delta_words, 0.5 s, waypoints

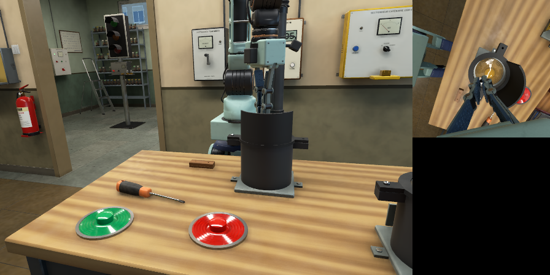R 147 145 715, 0 100 1, 37 1 -93, 7. Camera 341, -1 28 96, 100 4 0

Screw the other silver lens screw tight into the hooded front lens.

R right 61 up 1 near 34 ccw 42 close 7
